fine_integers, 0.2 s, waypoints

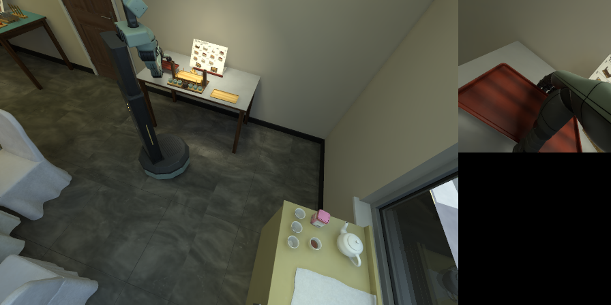R 441 631 62, 3 2 -100, 84 54 3, 115, tips 22 -24 141, 27 134 144, 5 132 146, -17 132 142. Base. Camera -365 -1428 1303, 43 42 -80, 79 -60 10
44139,63062,6177,14994,27478,521,11520,2203,-2437,14126,2720,13399,14437,529,13240,14600,-1653,13231,14249,0,0,0

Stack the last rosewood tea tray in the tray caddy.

46554,60738,10856,14867,27531,385,11520,1707,-837,14526,2721,11678,14972,553,12296,14776,-1552,12531,14449,0,0,-1
